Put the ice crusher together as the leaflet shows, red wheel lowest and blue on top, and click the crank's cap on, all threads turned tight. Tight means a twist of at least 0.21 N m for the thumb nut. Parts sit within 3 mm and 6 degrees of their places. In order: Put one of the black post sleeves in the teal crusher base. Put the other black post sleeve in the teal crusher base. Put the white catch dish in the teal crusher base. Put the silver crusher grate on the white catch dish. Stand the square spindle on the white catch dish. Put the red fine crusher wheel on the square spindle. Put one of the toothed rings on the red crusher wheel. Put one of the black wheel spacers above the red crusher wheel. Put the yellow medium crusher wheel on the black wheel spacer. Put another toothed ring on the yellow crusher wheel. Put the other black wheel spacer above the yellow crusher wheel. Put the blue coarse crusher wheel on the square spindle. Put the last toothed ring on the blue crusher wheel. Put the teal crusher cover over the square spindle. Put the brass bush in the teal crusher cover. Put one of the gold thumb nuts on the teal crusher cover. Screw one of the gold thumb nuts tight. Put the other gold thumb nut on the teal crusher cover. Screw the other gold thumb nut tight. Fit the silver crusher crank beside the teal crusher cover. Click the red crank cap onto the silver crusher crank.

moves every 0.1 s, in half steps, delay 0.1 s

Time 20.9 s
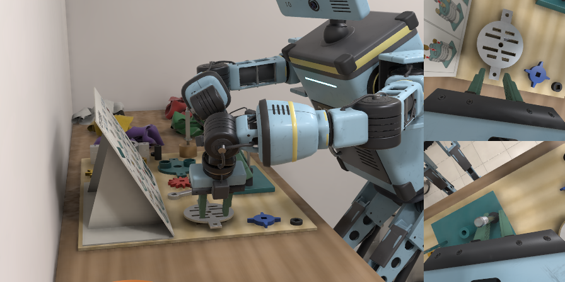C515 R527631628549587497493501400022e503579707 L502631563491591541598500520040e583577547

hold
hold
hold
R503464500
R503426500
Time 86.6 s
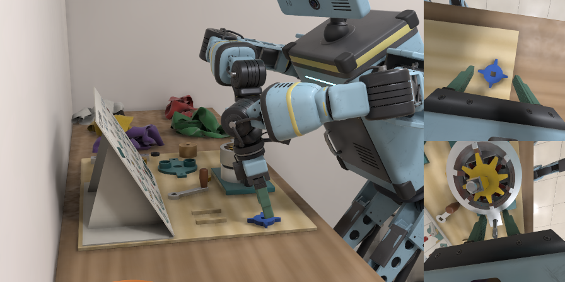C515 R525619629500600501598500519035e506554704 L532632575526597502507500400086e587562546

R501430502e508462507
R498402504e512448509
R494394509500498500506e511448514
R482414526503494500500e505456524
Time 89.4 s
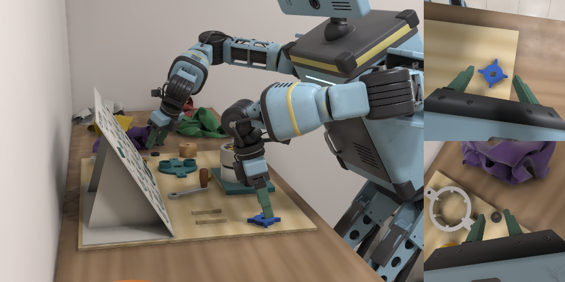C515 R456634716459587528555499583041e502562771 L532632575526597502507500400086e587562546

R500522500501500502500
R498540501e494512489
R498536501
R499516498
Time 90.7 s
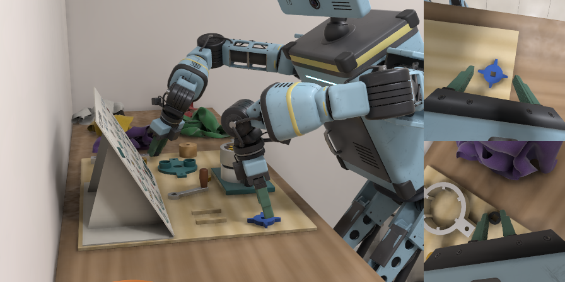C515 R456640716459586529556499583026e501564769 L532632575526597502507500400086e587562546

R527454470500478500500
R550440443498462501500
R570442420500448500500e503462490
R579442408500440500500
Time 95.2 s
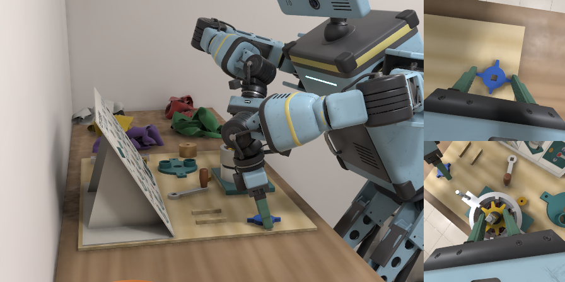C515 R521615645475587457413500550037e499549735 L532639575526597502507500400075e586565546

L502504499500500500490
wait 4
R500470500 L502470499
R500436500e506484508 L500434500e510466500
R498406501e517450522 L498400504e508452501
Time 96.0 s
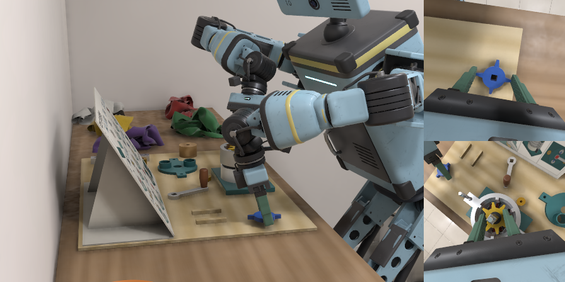C515 R521611645475587457413500550037e500548736 L532635575526597502507500400075e587565546

R494398505499500498503e525436526 L498388511e506452505
R481416514500504497500 L497394530499498498500e496458511
R463448528505512496500 L492410553499496498500e482458519
R441492544510520493500 L487436582499496498500e462464529
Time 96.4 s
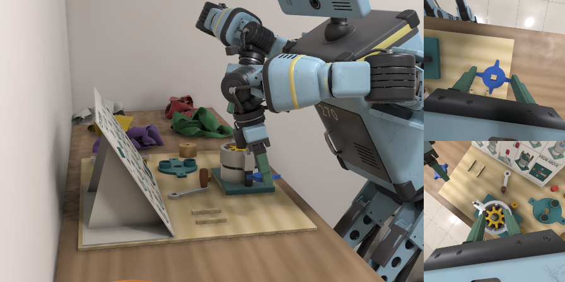C515 R518592648475587458415501552040e503538742 L531613579525597502508500400075e588555547

R425522557512528489500 L484450605500494500500e454468535
R414546565515532486500 L483460618500494500500e444468545
R410554567515532486500 L484464622502494499500e440468553
R409556569513532488500 L483466623503492500500e440468560
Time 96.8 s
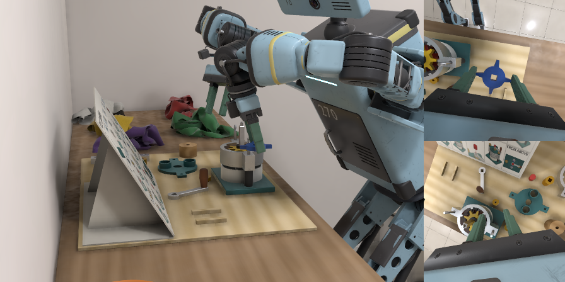C515 R501598660476593472428502569040e503540751 L528602602526597502512499401075e578547555

R409558571513532488500 L483466623503492500500e440468567
R410558570513530488500 L483466623500494500500
R410556567510530487500 L483466620500494500500
R412556566508532484500 L485472609502494499500
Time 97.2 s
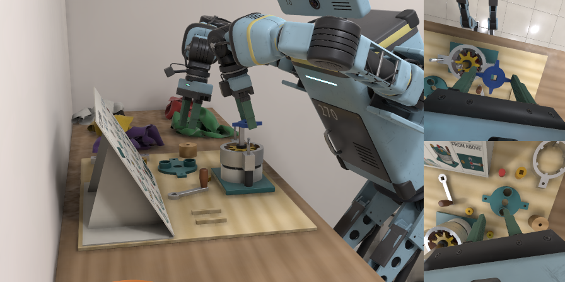C515 R482611675480597487445501584040e502548759 L524594629526597504517499401075e565540570

R412556566508532484500 L487480592503494500500e465480566
R412556566508532484500 L492502556501496502500e480490540
R414554565506530485500 L498522521
R422550559506528485500e493528490 L500522503
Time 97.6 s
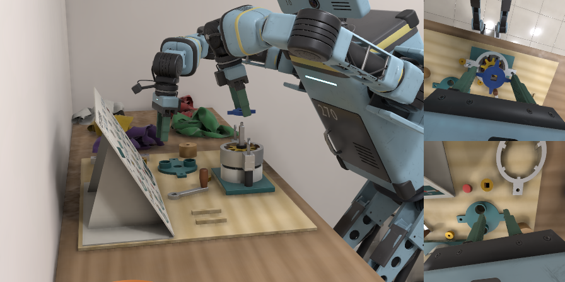C515 R463623690491600496467501595040e500557762 L522592646525597505521500402075e557537583

R433544550505524486500e492522483 L499512498
R450530537504518492500
R465522526504512495500
R481508512502508499500
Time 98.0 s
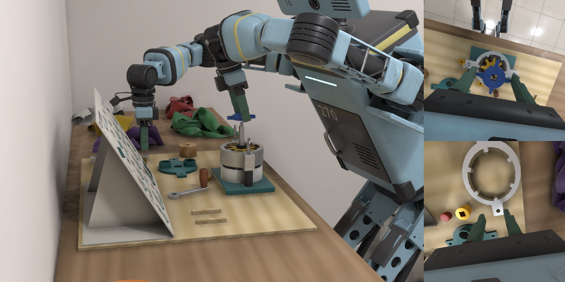C515 R450632700500600500483500599040e499562759 L522595646525597506521500402075e556539583

R494504505
R498500501500500500500
hold
hold
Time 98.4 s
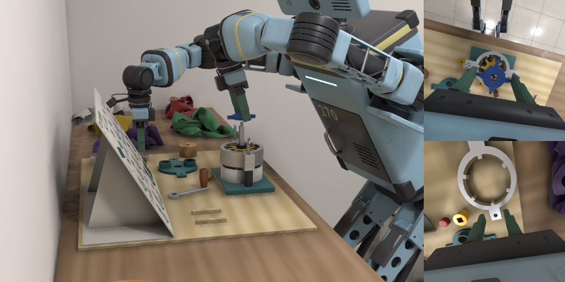C515 R448633701501600501485499599040e498564758 L522595646525597506521500402075e556538583

L501510502
L502520503
L501522502
L500520500
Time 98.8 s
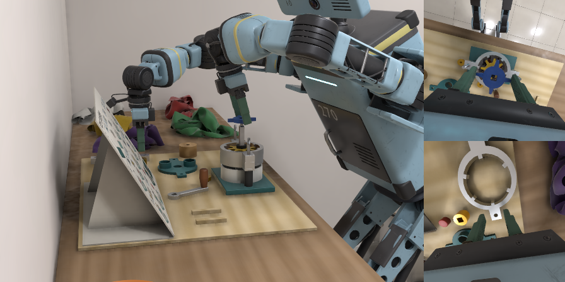C515 R448632701501600501485499599040e498564758 L522597646525597505521500402075e556539583

L500516500
L500512500
L500508500
hold
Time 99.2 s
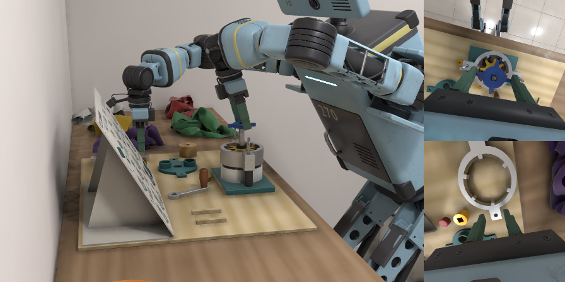C515 R448632701501600501485499599040e498564758 L522601646525597505521500402075e555541583

hold
hold
R504516502 L500524500
R510532503 L500548500
R507536502 L500552500e492520499
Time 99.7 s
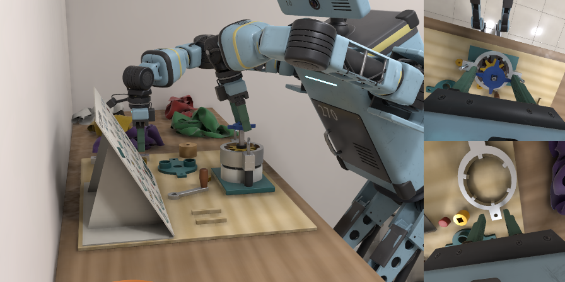C515 R448634701501600501485499599040e498564758 L522603646525597505521500402075e554542582

R503528500 L500542500e494512502
R500518500 L500528500
R501512502 L500514500
R500504500
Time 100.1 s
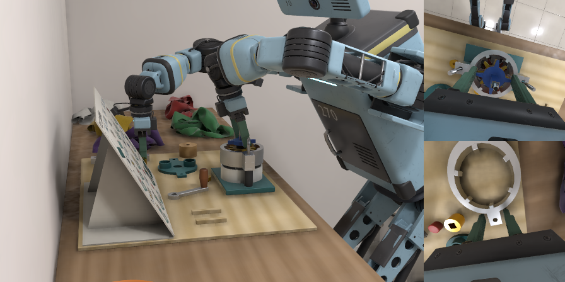C515 R449640701501600501485499599040e498567758 L522612646526597505521500402075e553546582

hold
hold
R500500500500500500460 L500500500500500500510
L500502500
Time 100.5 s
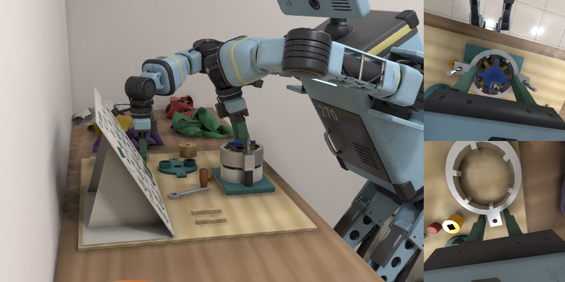C515 R449640702501600501485500599040e498567758 L522613646525597505521500402075e553546582

hold
hold
hold
hold
R505472496 L500468500
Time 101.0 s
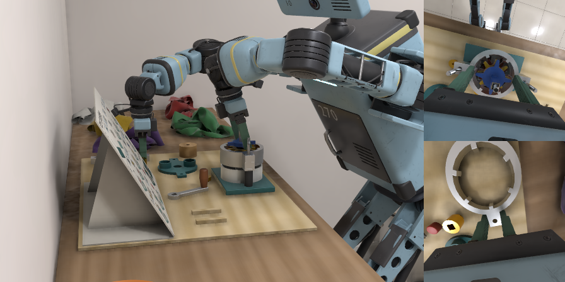C515 R449640702501600501485499599025e498567758 L522613646525597505521500402085e553547582

R512444489500502500500 L499436498
R535430466500518503500e503456498 L493420490
R562438443501536502500e502456489 L484424479499498498460
R576444425500546500500e502458476 L466450461500492497460
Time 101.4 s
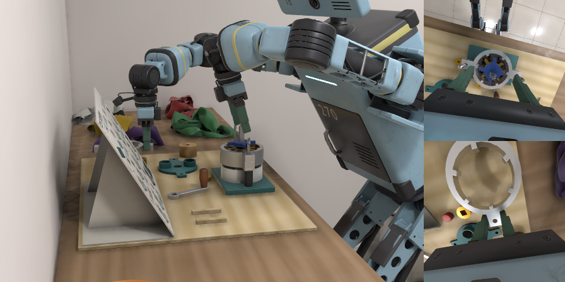C515 R455629697500600501495499600025e499562759 L521599645525597505521500402085e555542582

R583452420499548498500e501464472 L451482444502488496460
R584452419500548500500e501464462 L437512427501484494500
R584450419500550500500e504458455 L430530417501484494500
R584450419500550500500 L427542413501484494500
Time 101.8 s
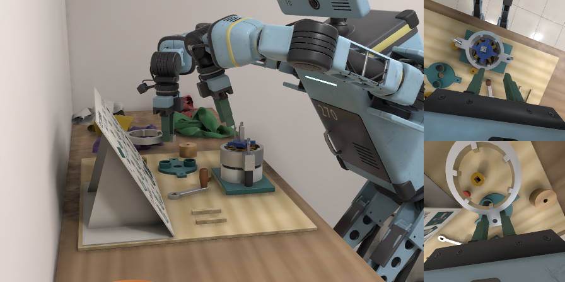C515 R473619679500600501531499595025e499554752 L509597632528596509530500405043e556542581

R583450420500548500500 L425542414502484496500
R584452419500548500500e511460434 L430542420502484496500
R584452419500548500500e517454430 L440536430500486497500
R587452419500548500500e521456429 L457526450499490498500
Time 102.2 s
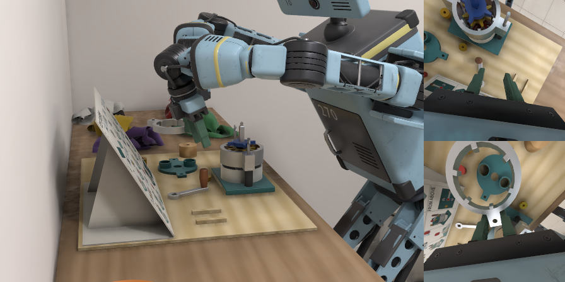C515 R491608662500600501563499577025e500545740 L494605614531594515542501409043e551552582

R585452421500548500500e526458425 L470516467499494498500
R585450421500548500500e532458423 L484510482
R583452420500548500500e539460423 L492506493
R583456420500548500500e545462421
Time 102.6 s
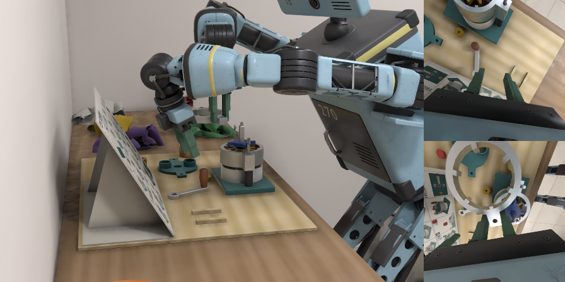C515 R509598644501600501587499550025e506536723 L489609607531594516545500411043e548557587

R579462425500546500500e548468424
R559490446498534501500e534484445
R536524465500520500500e517504462
R514538485500510500500e503512478
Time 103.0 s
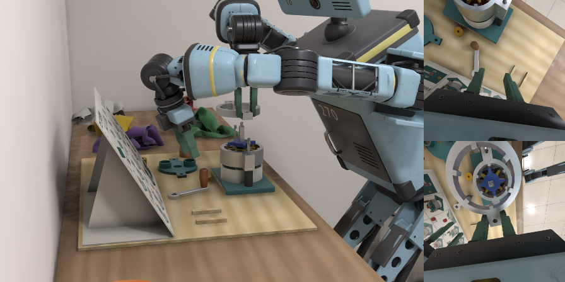C515 R524593630500600500598500522025e515530708 L489609607531594515545500411043e548557587

R502536496e496514491
R500524500e494510499
Re499504498
R500502500
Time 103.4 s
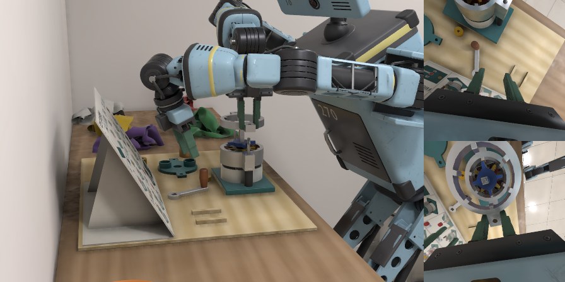C515 R525600629500600500598500519025e515532705 L489609607531594515545500411043e548557587

hold
hold
hold
R498512501503500500500
R497524502
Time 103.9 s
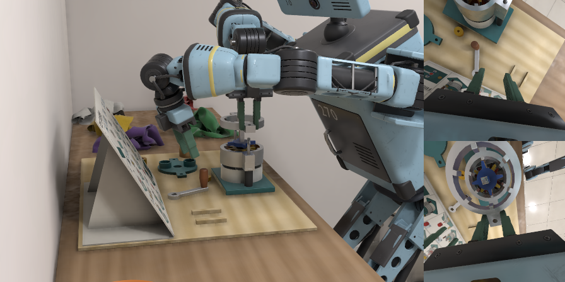C515 R525600629500600500598500520025e515532705 L489609607531594515545500411043e548557587

R497526502
R500518503501502502500
R503514500504502505500
R503514498504500509500
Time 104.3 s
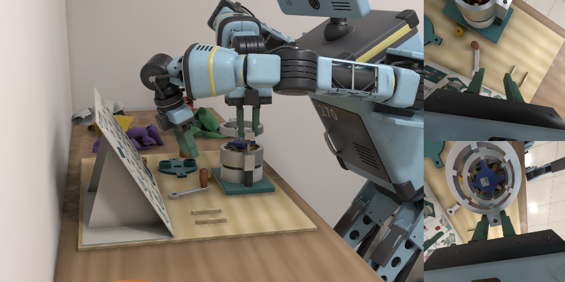C515 R525605630500600501598500519025e514535704 L489609607531594515545500411043e548557587

R502510499504500509500
R503504500
R502502499501502502500
hold
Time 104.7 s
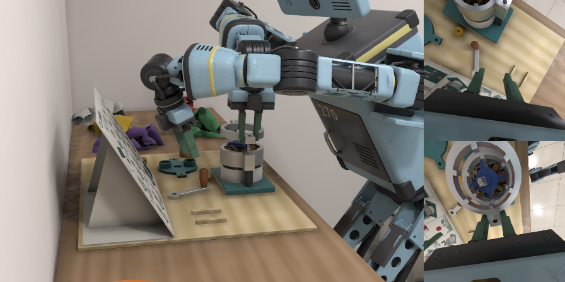C515 R525607629495600503598505519025e516534702 L489609607531594515545500411043e548557587

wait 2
R503500500
R503504500
R502512499e502500499
R502516499e500502500
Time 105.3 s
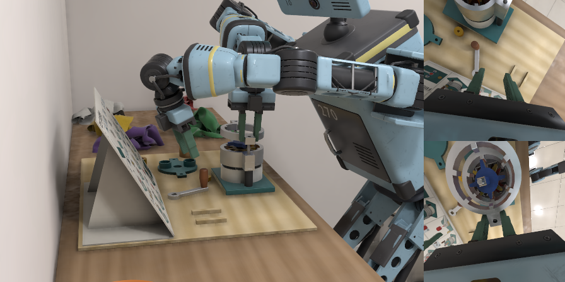C515 R525608629494600504598505519025e516534702 L489609607531594515545500411043e548557587

R500510500498500494500e492508506
R498504501496500488500e484514515
R498500501496500491500
hold
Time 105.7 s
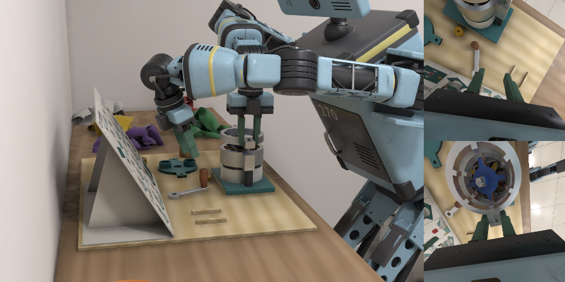C515 R525610629499600502598501519025e514536703 L489609607531594515545500411043e548557587

hold
R500500500
hold
R500500500502500499500
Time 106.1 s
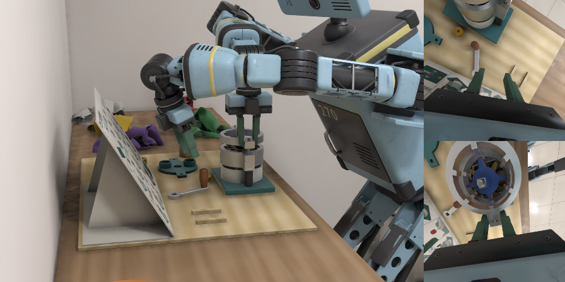C515 R525611630500600501598500519025e513537704 L489609607531594515545500411043e548557587

hold
hold
R500512500
R501524502
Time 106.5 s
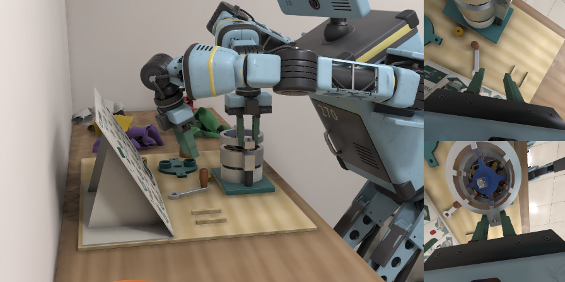C515 R525611629501600501598499519025e513537703 L489609607531594515545500411043e548557587

R501522502
R500512500500500500510
R500506500
hold
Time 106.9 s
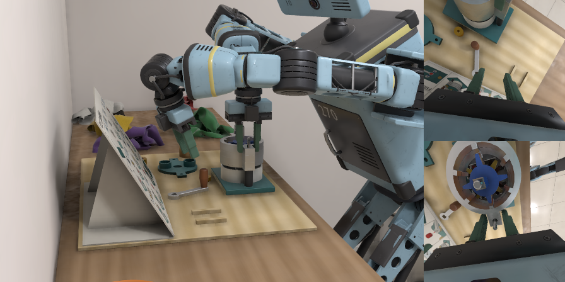C515 R525615629501600501598499519035e512539703 L489609607531594515545500411043e548557587

hold
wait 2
R500466500e506482505
R498428501e513464510
R498400504e516454518
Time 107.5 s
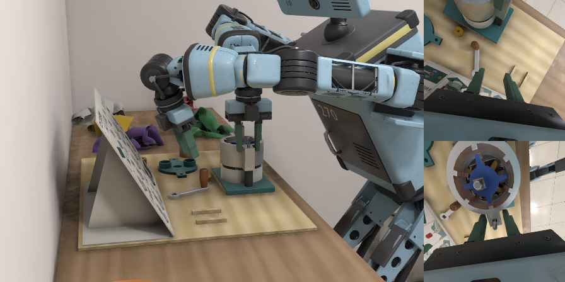C515 R525613630501600501598499519035e513538703 L489609607531594515545500411043e548557587

R496396511500496500514e516456521
R480422527504480502500
R465460546511462504500
R446504568516440508500
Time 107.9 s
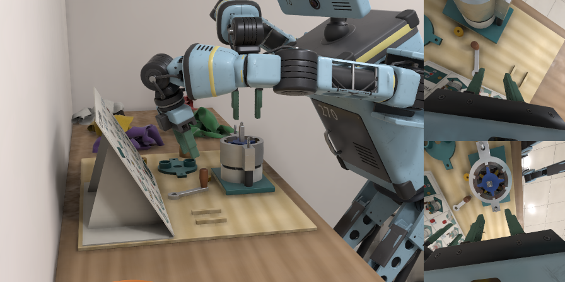C515 R523592632500600502597500525049e515529708 L489609607531594515545500411043e548557587

R434536585518424511500e468516554
R427556595518418514500e466518568
R424560595518416517500e468520577
R424562595514416519500e469524586
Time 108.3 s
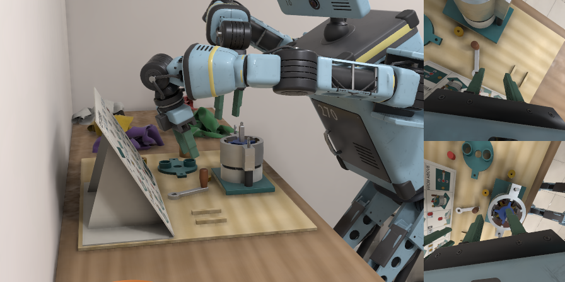C515 R510598650488599511571501570049e509532720 L489609607531594515545500411043e548557587

R424562592511418522500e475524599
R425560589507418522500e480530613
R428562584504422522500e486538618 L500500500
R445568566502440519500e492540596
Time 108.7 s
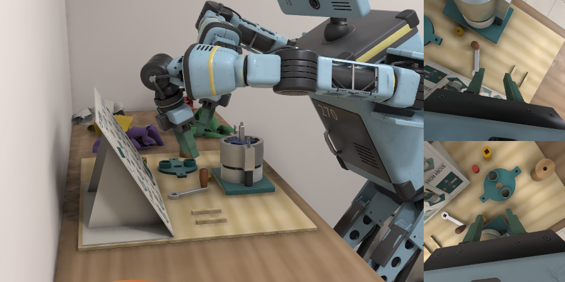C515 R493611670468594505516500599049e503538741 L489609607531594515545500411043e548557587

R465572544500460513500
R483562520500480507500
R492546506
R497528500500500500500
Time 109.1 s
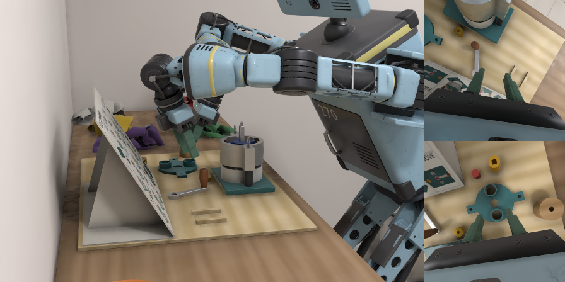C515 R485626680459591493483500599049e501547756 L489609607531594515545500411043e548557587

R500512500
R500502500
hold
R500500500
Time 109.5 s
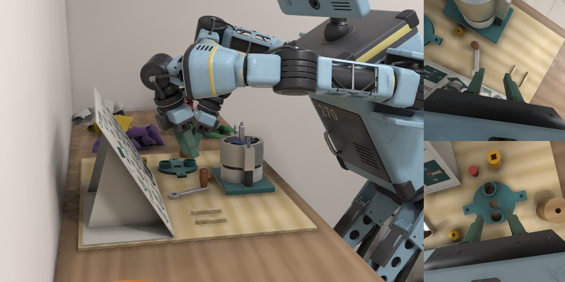C515 R484630680459591493483500598049e501549755 L489609607531594515545500411043e548557587

hold
R500502500
R500518500
R498534501
R498536501
R500528500
